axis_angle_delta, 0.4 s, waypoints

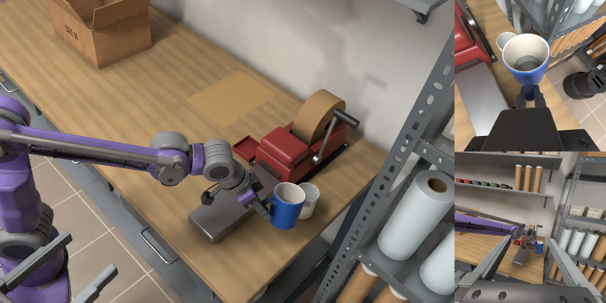R 217 -66 437, 55 83 -7, 83 -55 5, 80. L 524 241 117, 54 5 -84, 31 -94 14, 14. Camera 388 -335 954, 3 68 -73, 100 1 6

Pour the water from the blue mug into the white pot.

right position: 0.0 0.0 0.0; rotation: 0.42 -0.25 0.87 0.1
left position: 5.5 -3.8 -0.8; rotation: -0.79 0.12 0.60 14.9; gripper: 0.0
